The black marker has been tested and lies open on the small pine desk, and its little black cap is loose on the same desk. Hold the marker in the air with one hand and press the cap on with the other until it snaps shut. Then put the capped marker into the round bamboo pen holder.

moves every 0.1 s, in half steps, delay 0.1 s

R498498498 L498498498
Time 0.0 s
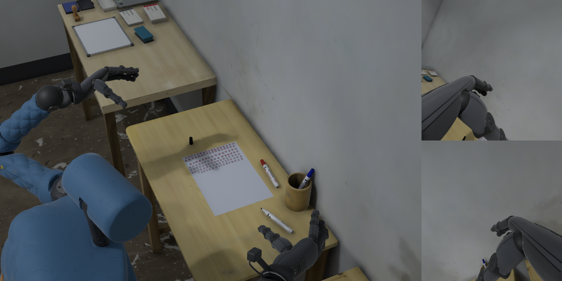C541 R539717438489523597599490514096t517487622i529606624m506607625r482607621e520779355 L437714566593534490480526405096t517513622i529394624m506393625r482393621e333762548

hold
Lr501511502
Lr504542495
R498496500 Lr505563468
Lr504551450
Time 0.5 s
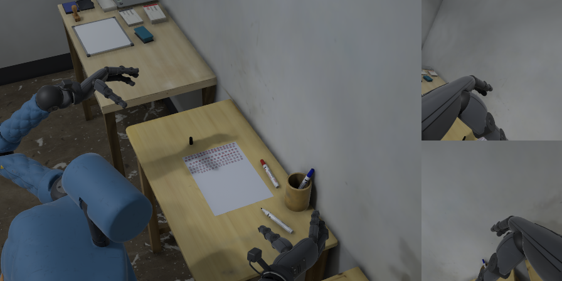C541 R539717438489523597599490514096t517487622i529606624m506607625r482607621e520779355 L437714565593534490480526405096t517513622i529394624m506393625r485423620e333762548

Lr501523457
hold
Lr500501493
Lr500499495
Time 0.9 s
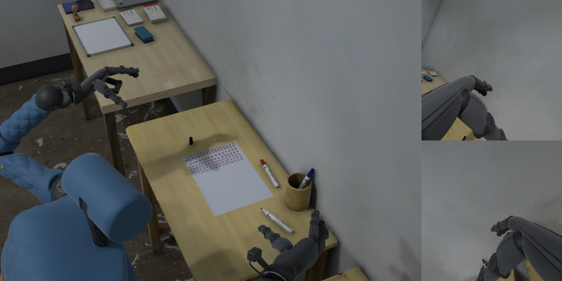C541 R539717438489523597599490514096t517487622i529606624m506607625r482607621e520779355 L437714565593534490480526405096t517513622i529394624m506393625r487461571e333762548

R499508508493500497500t500506502i499494501m500494500r501494500 L503506507503500507500t500494502i499506501m500506500
R499522524483500491500t500511502i499489501m500488500r501488500 L512520521505500515500t500489502i499511501m500512500
R502540543472498485500t500512501i499488501m500488500r501488500 L524536535509500526500t500488502i499511501m500512500
R503554560463498481500t500512500i499488500m500488500r501489500 L534550545514500535500t500488500i499512500m500512500
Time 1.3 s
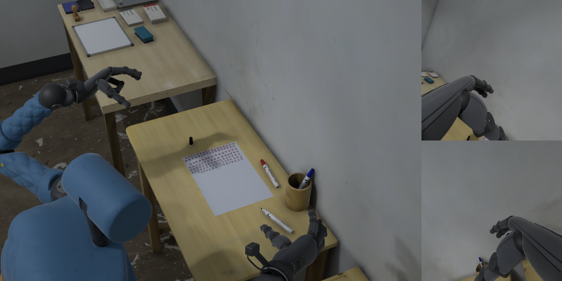C541 R539721442490532594598487515086t517495624i528597625m506598625r483598621e520778356 L439718569590542491478527406086t517505624i528403625m506402625r487460567e334760549

R503564570455498477500t500510500i499488500m500488500r501488500 L541560553515500539500t500491499i499512500m500512500
R502570576454496475500t500511500i499489500m500488500r501488500 L546568556516500542500t500491499i499511500m500512500
R503574580454496475500t500512500i499489500m500488500r501488500 L548572556518500542500t500489500i499511500m500512500
R503576580456496475500t500511500i499488500m500488500r501488500 L549576554519500540500t500488500i499512500m500512500e550476548
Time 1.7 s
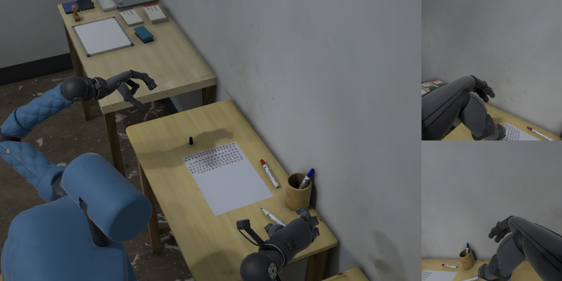C541 R540737458496563578594476524057t517509624i527582625m506583625r484583621e524774363 L449733581573569497469529410059t517492623i527417625m506417625r487460567e339753555

R503576580458494476500t500510500i499488500m500488500r501488500 L547576552520500536500t500489500i499512500m500512500
R505576580460492476500t500509500i499494500m500493500r500495500 L548576550520500534500t500490500i499506500m500505500
R505576578462492476500t500509500i500495500m500495500r500494500 L548578548520500532500t500491500i500505500m500505500
R505578578464492477500t500503499i500495499 L548580546521500530500t500497499i500504499m500503499
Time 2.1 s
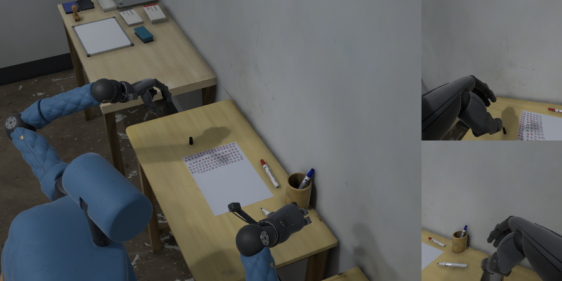C541 R542756475507584553587469538033t517521624i526570625m506571625r485571621e527772377 L459752594550586508459531414034t517479624i526429625m506428625r487460567e350748565

R503580578468490478500t501516496i499488497m500493498 L549582544521500528500t501484496i499511497m500511497r500500497
R505578578469490480500t500502500i500498500m500499500 L549582542521502526500t500501500i500501500m500501500r500501500
R507574573473490483500t501511498i500495499m500497499 L546576537520502522500t501490498i500504499m500504499r500500499
R504566564479488484500t499494502i500506502m500502501e492504551 L539568532519502518500t499505502i500495502m500496502r500500501
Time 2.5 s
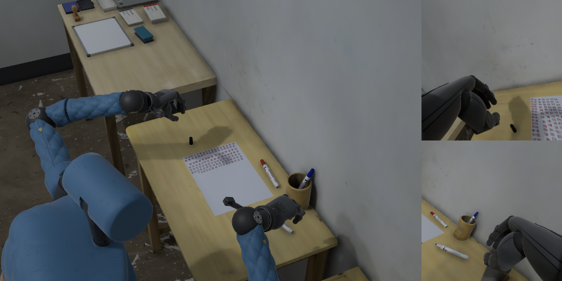C541 R544774492518593531579467552018t517531623i525563624m506566624r486568621e528773393 L469771605530593521451534420019t517471622i525436624m506435624r487460566e363750574

R503552547484490487500i500505501 L530554522516502513500i500496501
R504534533489494492500 L522536514511500508500m500497501r500500501
R503520519494496497500 L513522509506500503500
R501508506t500499500
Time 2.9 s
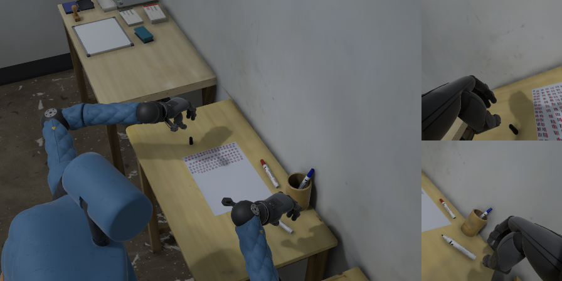C541 R545785502525595521572468561025t517526624i525568625m506568625r486568621e526773402 L475783610522593530447537424025t517474624i525432625m506432625r487460566e372755578

R498500500 L500498498502500500500
hold
hold
hold
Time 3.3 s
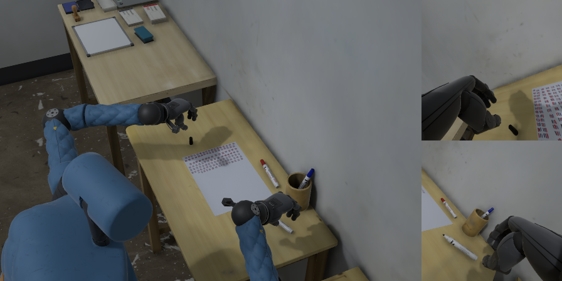C541 R545786503525595521572468562025t516526624i525568625m506568625r486568621e526774403 L476784611521593531447537424026t517474624i525432625m506432625r487460566e373756579

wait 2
R499496496 L497494495
R497494495 L497492495
R497494495
hold
L498496498
hold
R500500502500500502500 L498500500
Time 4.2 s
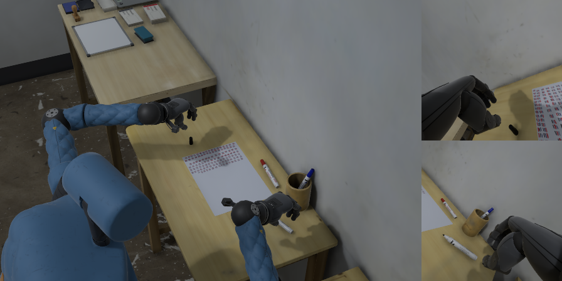C541 R545786503524595521572468562025t516526624i525568625m506568625r486568621e526774403 L476783610521593531447537424026t517474624i525432625m506432625r487460566e373755579

R499508514495500507500 L500514502
R501516529491498515500 L501530506
R500524541488498522500 L502540511
R501530547485500526500 L502548509
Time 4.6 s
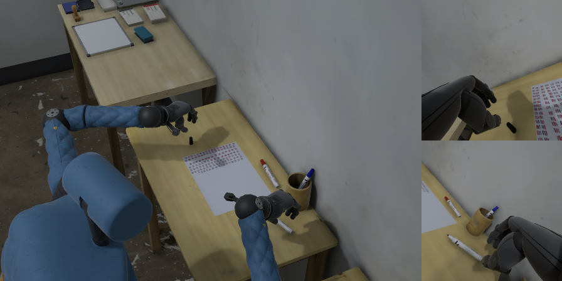C541 R545789507516597516574477564025t516526624i525568625m506568625r486568621e525773407 L476788612521593531447537424026t517474624i525432625m506432625r487460566e373756579

R503534549485500526500 L502552509500498500500
R503538547487500524500 L503550507
R502548541493500517500e478492553 L502542502
R503552529496500509500e486490530 L500532500
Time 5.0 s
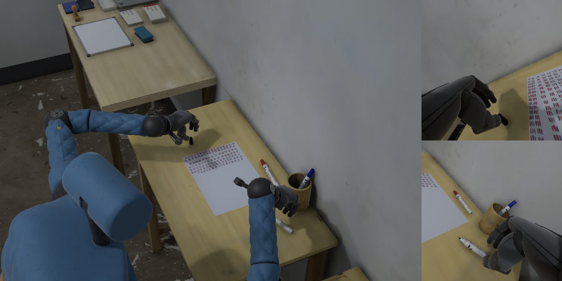C541 R545798518497600505576499565025t517526624i525568625m506568625r486568621e520771422 L477800614521593531447537424026t517474624i525432625m506432625r487460566e374757579

R504544513502500502500e496496509 L498522500
R502534502e501502496 L498514500
R499526496 L498512498
R498516498502500498500 L500510498
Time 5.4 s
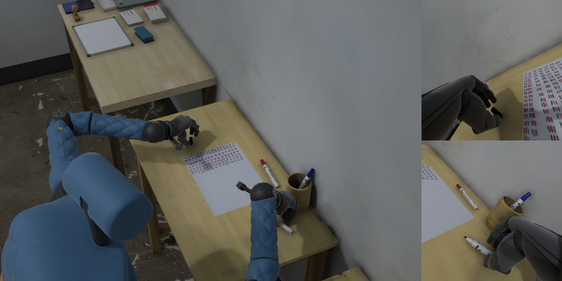C541 R546808521495600505576501565025t517526624i525568625m506568625r486568621e518770425 L477805614521593531447537424026t517474624i525432625m506432625r487460566e374758579

R498508498 L500506498
hold
hold
Lt500501500
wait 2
Rm500501501 L500498500
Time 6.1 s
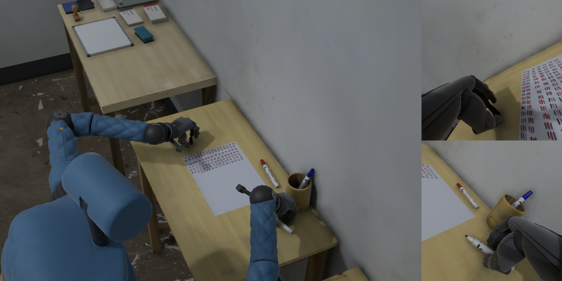C541 R546809521495600506576500565025t517526624i525568625m506567624r486568621e519771425 L477807614521593531447537424026t517474623i525432625m506432625r487460566e375759580

Rt501500500
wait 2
Lt500496500i500505500m500505500
Rm500502502 Lt500495500i499506500
Li499506500m500505500
Lt500496500i499506500m500505500
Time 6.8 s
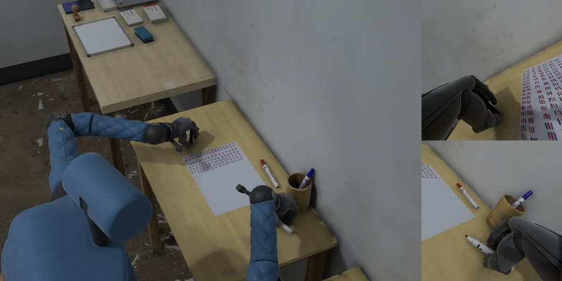C541 R546809522496600506576500565025t517526624i525568625m506567624r486568621e519771425 L477807614521593531447537424018t517470623i525436625m506436625r487460566e375759580

Lt500496500i499506500m500505500
Lt500496500i499506500m500505500
Rt499500500m500503501 Lt500496500i499507500m500505500
Rm500504501 Lt501500500i499506499m500505500
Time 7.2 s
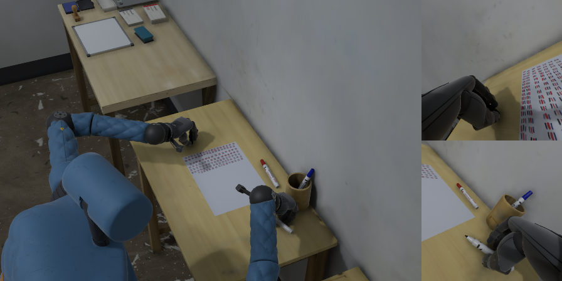C541 R546809522496600506576499565025t517526624i525568625m506566624r486568621e519771425 L477807614521593531447537424008t517467624i524443625m506442625r487460566e375759580

Lt500497499i500503499m500501499
Lt501491497i500504498m500502498r500500498
Lt501487496m500502498r500500497
Rm500504502 Lt501489497i500504498m500503498
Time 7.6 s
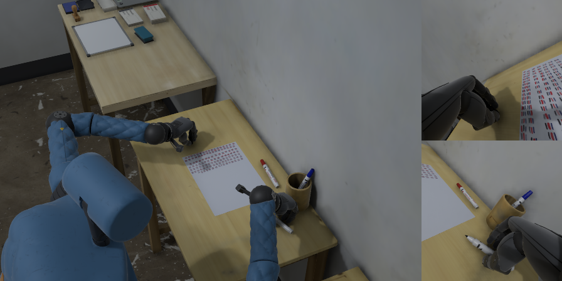C541 R546809521496600506576500565025t517526624i525568625m506567624r486568621e519771425 L477807614521593531447537424005t517466623i524445625m506444624r487460565e375759580

Li500506498m500504498r500500497
Lr500500497
Lr500500497
hold
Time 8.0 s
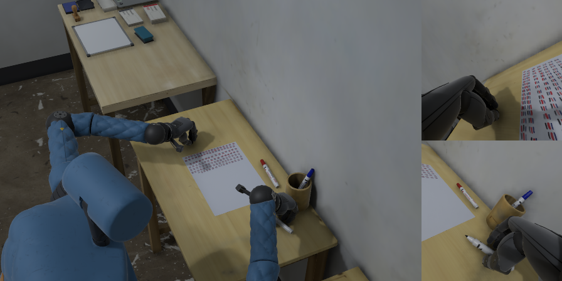C541 R546809521496600506576500565025t517526624i525568625m506567624r486568621e519771425 L477807614521593531447537424004t517465623i524445625m506444624r487460562e375759580

Lt501490497r500500497
Rt500505500i500495500m500498501r500495500 L500490498t501489497
R499500496i499494500m500496501 L498472498i499507497m500505498r500499498
R499498496t500506500i499494500r501494500 L499452496
Rt500505500i499494500m500494500r501494500 L501432492498502498500t502488496r500499499
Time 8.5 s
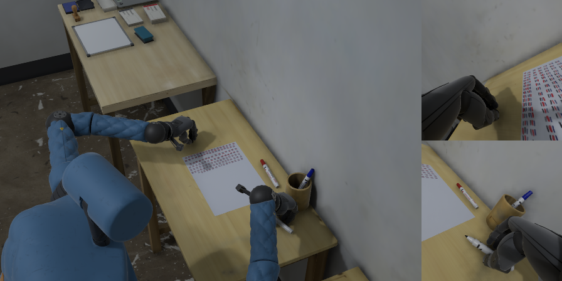C541 R546809522496600506576499565019t517529624i525564625m506566625r486564621e519771425 L477805614521593531447537424004t516464623i524445625m506444624r487460558e375759579

Rt500505500i499494500m500494500r501494500 L508418481493506497500r500499499
Rt500503500m500494500r501494500 L517408467485510495500r500499499
Rt500500499i500499499m500494499r500500499 L525408452479514494500
Rt501514495i499491497m500497498r500497499 L534418437473518491500r500499499
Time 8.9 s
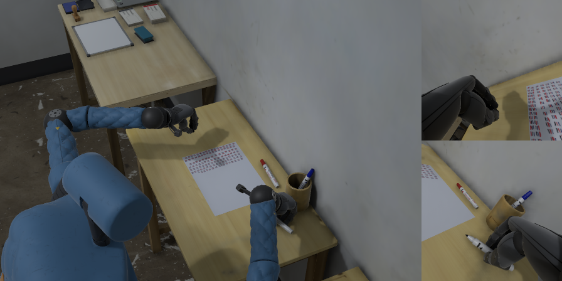C541 R546809521496600506576500565011t517532624i525559626m506560625r486558622e519771424 L479788610525594524445534424003t517464623i524445625m506444624r487458557e374757579

Rt503530487i499483493m500494496r500496498 L541428426467522490500t501487495
R498500498t506542479i498476489m500490495r500495498 L543434423465524489500
Rt506541479m500489495r500494498 L546438421466524487500i499508497m500505498e553510512
Ri498475488 L546440421466524487500e553506510
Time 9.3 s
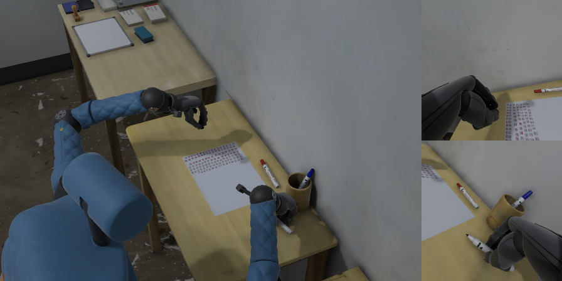C541 R546809521495600506576500565008t517534623i524558625m506558624r487557621e519771424 L488772594533594497435521427003t516464623i524445625m506444624r486457556e382759581

R499494496 L544440421466524487500
R498478491r501493497 L544442421464524487500
R492456490502502500500 L546446419466524487500
R479432492509504506500 L544458417468522488500
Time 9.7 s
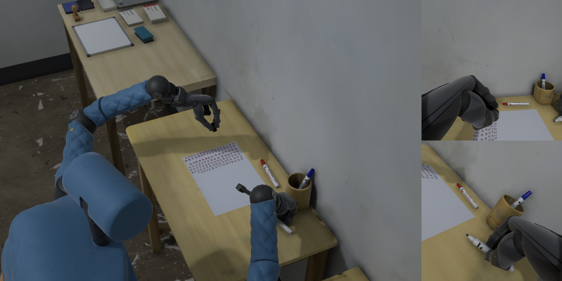C541 R545807521495600505576500565007t516535623i524558625m506558624r487557621e519770424 L499760576539586466424509436003t516464623i524445625m506444624r486457556e393761583

R464424497517506516500 L539480422471518490500
R449426513532512526500e507498487 L530510437481512494500
R438436527542516535500e504516489 L519530455491506496500
R434450534546518537500 L510532469
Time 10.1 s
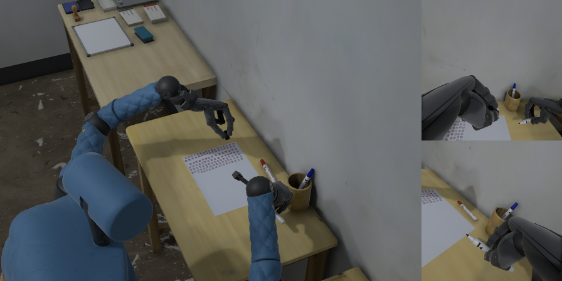C541 R538792522485597520579500561007t516535623i524558625m506558624r487557621e521767421 L508755559538574444416502446003t516464623i524445625m506444624r486457556e403764583

R436462537546518537500 L503522482
R441468533542516535500 L500512490
R450474529537514529500
R461480521528510522500
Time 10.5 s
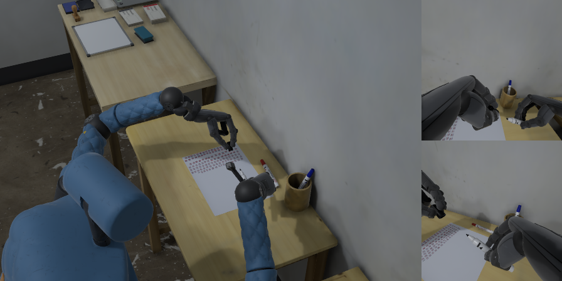C541 R523783531465577553586504550007t516535623i524558625m506558624r487557621e520776420 L510761555538573443415502447003t516464623i524445625m506444624r486457556e403766583

R473486513518506514500
R487492506509504506500
hold
hold
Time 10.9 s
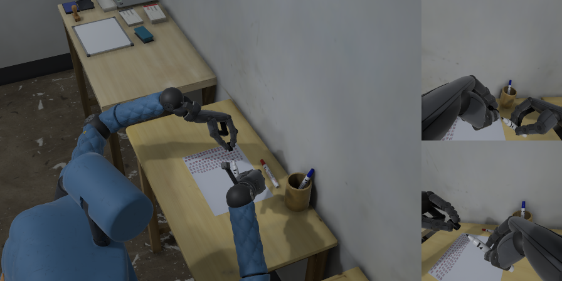C541 R517779535461564566589507546007t516535623i524558625m506558624r487557621e517782421 L510761555538573443416502447003t516464623i524445625m506444624r486457556e403766583

hold
hold
L502506490496502497500
L503516482493500497500
L503516482494500499500
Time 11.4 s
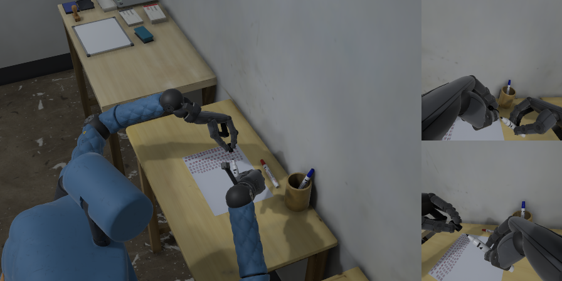C541 R517779535461563566589507546007t516535623i524558625m506558624r487557621e517782421 L510762554539571441415502447003t516464623i524445625m506444624r486457556e403766583

L503508486
L503508486
L503508486
L503508486
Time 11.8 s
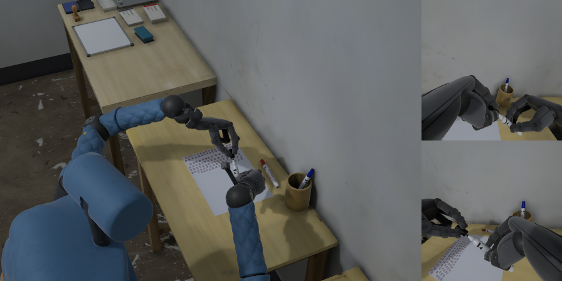C541 R517779535461564566589507546007t516535623i524558625m506558624r487557621e517782421 L511765551539570440415501447003t516464623i524445625m506444624r486457556e402767583

L503508486e502500500
L503508486
L501508486
R498498498 L503512484
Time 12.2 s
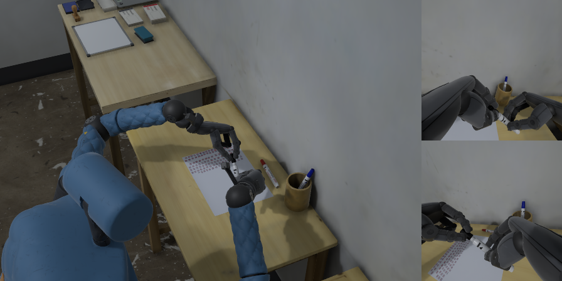C541 R517779535461564566589507546007t516535623i524558625m506558624r487557621e517782421 L512768549539570440415502447003t516464623i524446625m506444624r486457556e403767583

L503510484
L503508484
L503510484t503487496
L503512484
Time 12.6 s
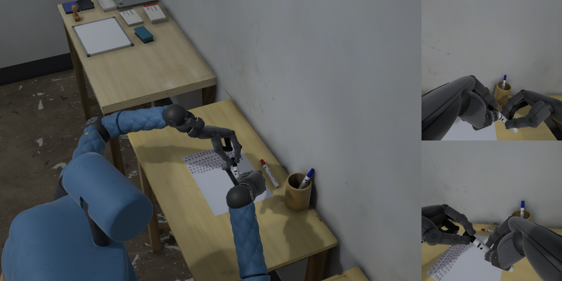C541 R518780535461564566589507545007t516535623i524558625m506558624r487557621e517783421 L513770547539570440415502447003t516464623i524446625m506444624r486457556e403768583

L501510484
L501508486
Rt509539479r501492497
L499500496
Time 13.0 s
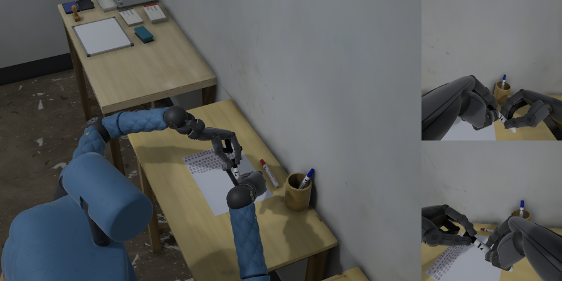C541 R518781535461564566589508545006t515535623i524558625m506558624r487557621e518783421 L513771546540570440416502447003t517464623i524445625m506444624r486457556e404769583

L495492503
L495488507
L494486509
hold
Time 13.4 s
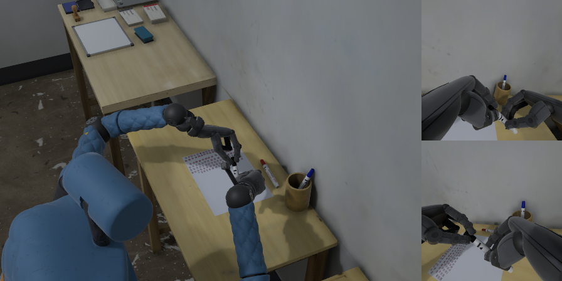C541 R517780535461564566589507546006t517535623i524558625m506557624r487555620e517783421 L512769547539570440415501447003t517464623i524445625m506444624r486457556e403768583

L498492502
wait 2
Rt503521492i499487495m500495498r500497499 L498496498
Rt500499500i500499500m500499500r500499500 L499500496
Ri500501500m500501500r500501500
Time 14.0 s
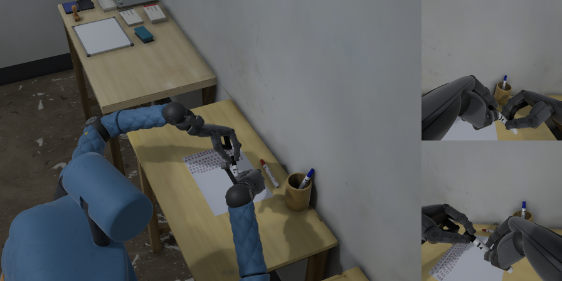C541 R517779536460564566588507546007t517534623i524558625m506557624r487554620e517782421 L512769548539570440415501447003t517464623i524445625m506444624r486457556e403768583

Rt500499500i500502500m500502500r500502500
Rt500500499i500502500m500503500r500503500
R499494496t500498500i500503500m500503500r500503500
R505484483t500493500i501508500m500508500r499510500
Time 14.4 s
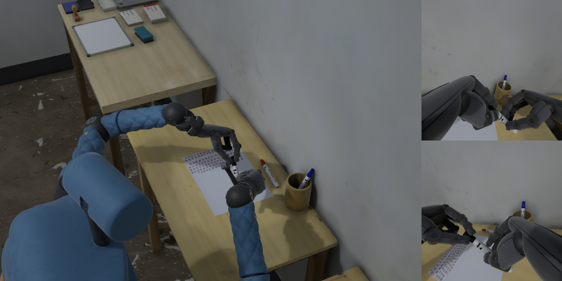C541 R517779535461564566589507546011t517532624i525560625m506560625r487556621e517782421 L512769547539570440415501447003t517464623i524445625m506444624r486457556e403768583

R514472470t500488500i501512499m500513500r499513500
R523460454498500498500t500485500i501515499m500516500r499516500e520478469 L501496496t501487496
R527454442496500491500t500488500i501513500m500513500r499512501e524470460 L501492496
R530456428490498480500r499510500e525466452 L502472500502500498500
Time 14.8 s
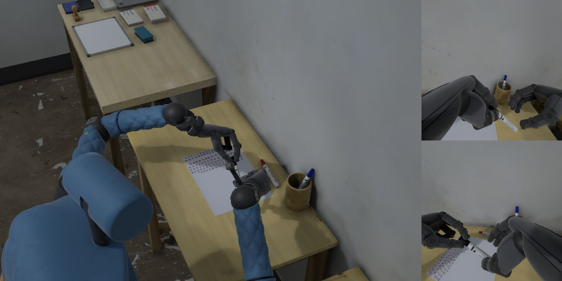C541 R522773528462565566589506545040t517519624i526575625m506575625r485572621e520780417 L512769547539570440415501447003t517464623i524445625m506444624r486457556e403768583

R529466420483498470500e524464448 L508450501506502499500
R522478429482498468500e519466453 L532438490521508498500
R513492443483498470500 L561438479535512497500
R510498459486500475500 L577450470542514496500
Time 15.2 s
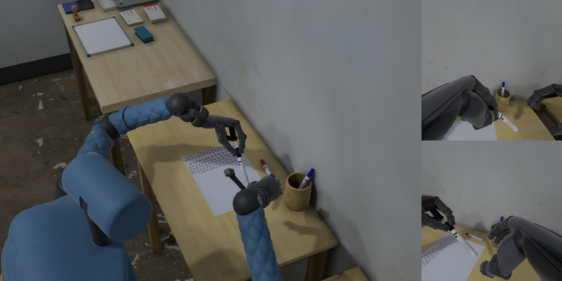C541 R528768512477579557588492547050t517514624i527580625m506580625r484580621e525772406 L517759547537576446413508451003t517464623i524445625m506444624r486457556e411766583

R505498472489500482500 L582460465546514494500
R501496486494498491500 L582462463548516493500
R499498494 L582464463548516493500
L582472465546514493500
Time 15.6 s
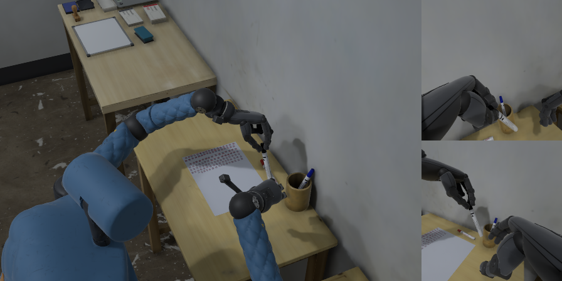C541 R529768507486584552587485548050t517514624i527580625m506580625r484580621e527769402 L536751541535589471409526468003t517464623i524445625m506444624r486457556e435760576

L580480466546514493500
L569490470540514493500
L555500476532512494500
L538510485523506496500
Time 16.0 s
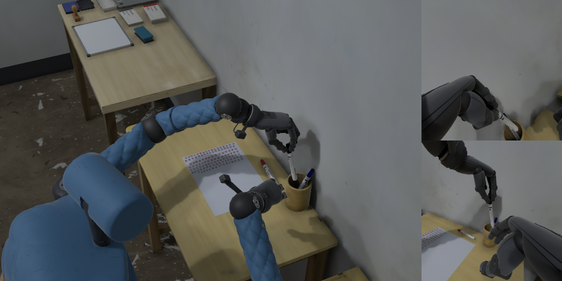C541 R529768507486584552587485548050t517514624i527580625m506580625r484580621e527769402 L551748536536593494407535486003t517464623i524445625m506444624r486457556e451752566

L520516492513504496500e512500490
L507510495507502497500e505502497
L500502498
hold
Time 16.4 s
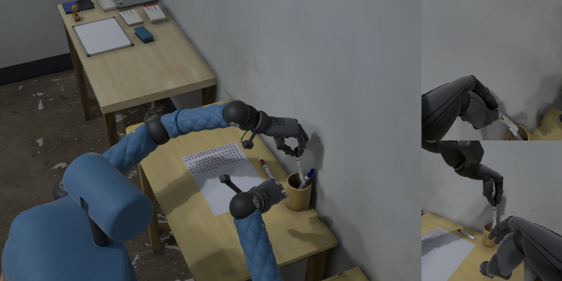C541 R529768507485584552587485548050t517514624i527580625m506580625r484580621e527769402 L557751534538592504408538494003t517464623i524445625m506444624r486457556e454752563

R498496498
L498496500
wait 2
R498498498
L500510498500500502500
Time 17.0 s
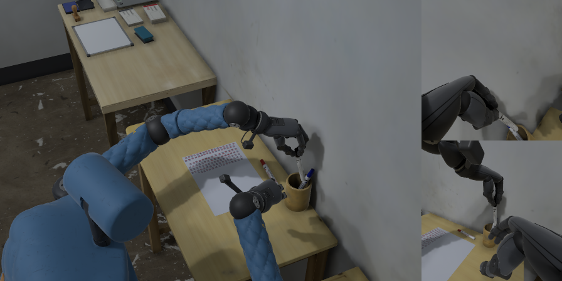C541 R529768507485584552586485548050t517514624i527580625m506580625r484580621e527769402 L557751534538592504408538494003t517464623i524445625m506444624r486457556e454752563

L505532497499500506500
L505550497499500506500
L502558498
L498562500
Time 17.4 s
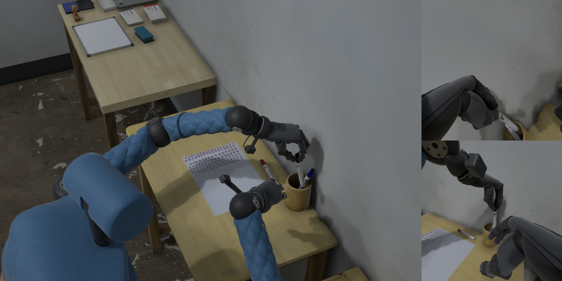C541 R529768507485584552587485548050t517514624i527580625m506580625r484580621e527769402 L558758534535594503407535494003t517464623i524445625m506444624r486457556e455755562

L496562497
L498554498
L498542500e495520503
L498530500
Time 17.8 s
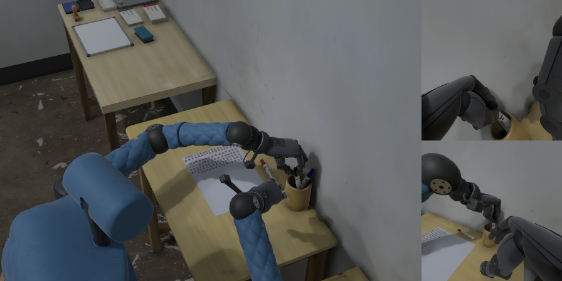C541 R529768507485584552587485548050t517514624i527580625m506580625r484580621e527769402 L558771534535594503407535494003t517464623i524445625m506444624r486457556e453763564

L498520498
L498514498
hold
hold
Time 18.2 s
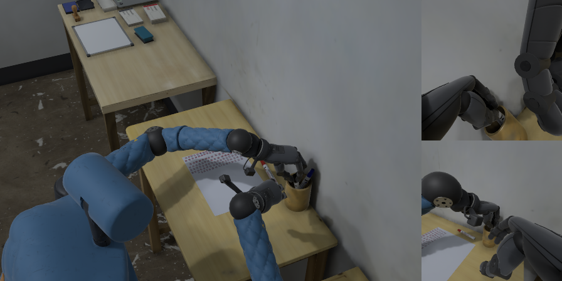C541 R529768507485584552587485548050t517514624i527580625m506580625r484580621e527769402 L558777534535594503407535494003t517464623i524445625m506444624r486457556e452765565

hold
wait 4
Lt501493498i500504498m500502499
Lt500499500i500501500m500501500
Lt500501500i500499500m500499500
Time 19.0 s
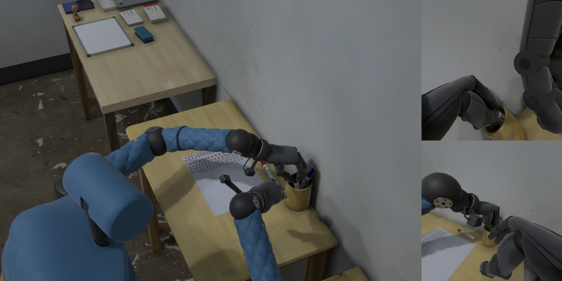C541 R529768507485584552587485548050t517514624i527580625m506580625r484580621e527769402 L558777534535594503407535494004t517464623i524445625m506443624r486457556e452765565

Lt500501500i500498500m500498500
Lt500502500i500498500m500498500
Lt500502500i500497500m500497500
Lt500508500i501488500m500491500r500501504
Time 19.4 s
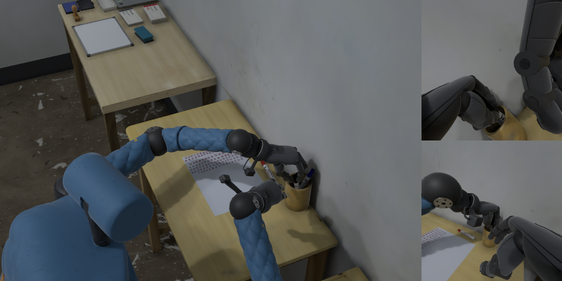C541 R529768507485584552587485548050t517514624i527580625m506580625r484580621e527769402 L558777534535594503407535494008t516466623i524443625m506441624r486457556e452765565

Lt500510500i501487500m500489500r500501505
Lt500508500i501491500r500501505
Lr500501505
Lr500501505
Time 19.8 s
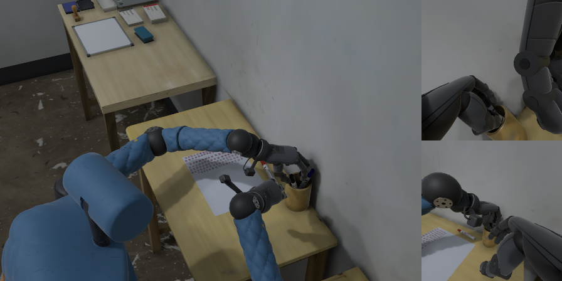C541 R529768507485584552587485548050t517514624i527580625m506580625r484580621e527769402 L558777534535594503407535494029t516476624i526430625m506430624r487458561e452765565

Lr500501504
L494486499
L490466498r500500501
L482442499
